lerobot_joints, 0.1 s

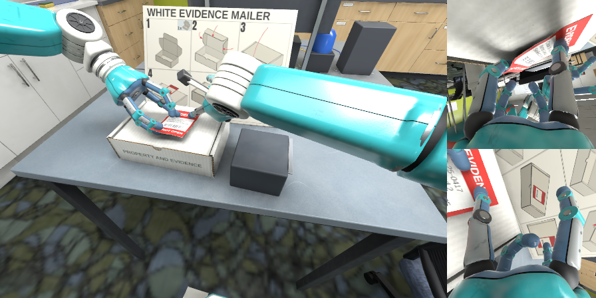R joints 49 -6 -61 59 -1 -51 137, 537 127 94, 70 32 -63, 52 -84 14, 126, tips 0 -72 125, 72 0 123, 0 73 123, 17 0 79. L joints 43 53 -60 77 123 -66 -159, 431 223 110, -18 -74 -65, 94 6 -33, 79, tips 0 70 126, 27 0 127, 0 -23 123, -27 0 122. Torso joints 597. Base. Head 14 46. Camera 151 18 352, 68 17 -72, 24 -97 0
{"right_j1.pos": 48.8, "right_j2.pos": -5.8, "right_j3.pos": -60.7, "right_j4.pos": 58.9, "right_j5.pos": -0.8, "right_j6.pos": -50.8, "right_j7.pos": 136.6, "right_grip.pos": 100, "right_thumb_x.pos": 0.0, "right_thumb_y.pos": -72.2, "right_thumb_z.pos": 124.6, "right_index_x.pos": 72.4, "right_index_y.pos": 0.0, "right_index_z.pos": 123.0, "right_middle_x.pos": 0.0, "right_middle_y.pos": 73.0, "right_middle_z.pos": 123.1, "right_ring_x.pos": 16.9, "right_ring_y.pos": 0.0, "right_ring_z.pos": 78.9, "left_j1.pos": 42.8, "left_j2.pos": 53.5, "left_j3.pos": -60.1, "left_j4.pos": 77.1, "left_j5.pos": 123.1, "left_j6.pos": -65.9, "left_j7.pos": -158.7, "left_grip.pos": 63, "left_thumb_x.pos": 0.0, "left_thumb_y.pos": 69.8, "left_thumb_z.pos": 125.8, "left_index_x.pos": 26.6, "left_index_y.pos": 0.0, "left_index_z.pos": 127.5, "left_middle_x.pos": 0.0, "left_middle_y.pos": -23.0, "left_middle_z.pos": 123.3, "left_ring_x.pos": -27.3, "left_ring_y.pos": 0.0, "left_ring_z.pos": 122.0, "t1.pos": 596.6, "forward.pos": 0.0, "left.pos": 0.0, "turn_left.pos": 0.0, "pan.pos": 13.9, "tilt.pos": 45.9}

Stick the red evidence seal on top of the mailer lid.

{"right_j1.pos": 50.1, "right_j2.pos": -8.4, "right_j3.pos": -61.5, "right_j4.pos": 51.9, "right_j5.pos": -3.0, "right_j6.pos": -50.1, "right_j7.pos": 137.0, "right_grip.pos": 100, "right_thumb_x.pos": 0.0, "right_thumb_y.pos": -74.2, "right_thumb_z.pos": 123.6, "right_index_x.pos": 71.6, "right_index_y.pos": 0.0, "right_index_z.pos": 123.5, "right_middle_x.pos": 0.0, "right_middle_y.pos": 72.6, "right_middle_z.pos": 123.1, "right_ring_x.pos": 17.1, "right_ring_y.pos": 0.0, "right_ring_z.pos": 79.2, "left_j1.pos": 42.6, "left_j2.pos": 53.1, "left_j3.pos": -60.3, "left_j4.pos": 76.2, "left_j5.pos": 123.4, "left_j6.pos": -66.9, "left_j7.pos": -158.7, "left_grip.pos": 69, "left_thumb_x.pos": 0.0, "left_thumb_y.pos": 79.8, "left_thumb_z.pos": 118.7, "left_index_x.pos": 26.7, "left_index_y.pos": 0.0, "left_index_z.pos": 126.9, "left_middle_x.pos": 0.0, "left_middle_y.pos": -23.4, "left_middle_z.pos": 122.6, "left_ring_x.pos": -27.8, "left_ring_y.pos": 0.0, "left_ring_z.pos": 121.8, "t1.pos": 596.0, "forward.pos": -0.2, "left.pos": 0.0, "turn_left.pos": 0.0, "pan.pos": 13.9, "tilt.pos": 45.9}
